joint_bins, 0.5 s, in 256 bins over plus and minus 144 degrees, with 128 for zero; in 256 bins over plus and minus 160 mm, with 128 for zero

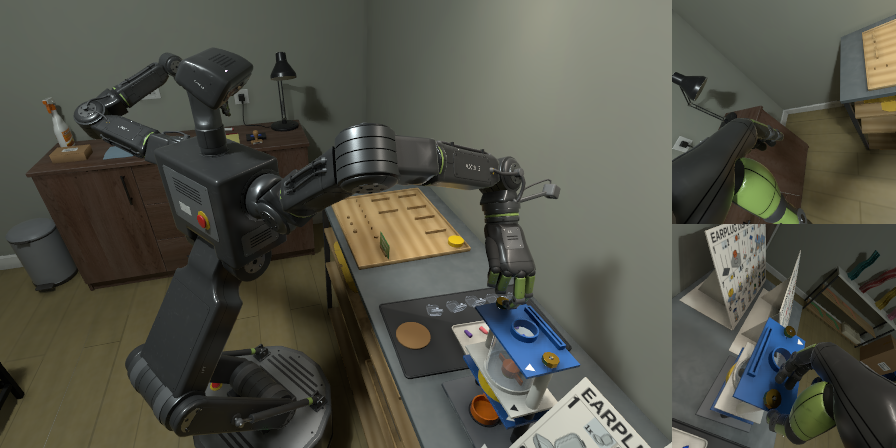R joints 16 130 -41 98 96 -86 120, 199 -658 294, 1 3 -100, -68 -74 -3, 32, tips 15 23 124, 24 70 125, 6 71 125, -10 40 66, -21 39 60. L joints 62 115 -35 112 109 -75 7, 313 483 385, 0 0 -100, -100 0 0, 96, tips 15 12 123, 21 -106 124, 4 -106 125, -13 -107 122, -28 -104 102. Torso joints 395. Base. Camera -415 -793 815, 61 57 -55, 67 -74 -3

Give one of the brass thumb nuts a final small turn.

150 134 113 138 120 153 86 86 128 128 128 128 128 128 128 128 128 128 128 128 128 128 128 128 128 128 128 128 128 128 255 128 128 128 128 128 128 128 128 128 128 128 128 128 128 128 128 128 128 128
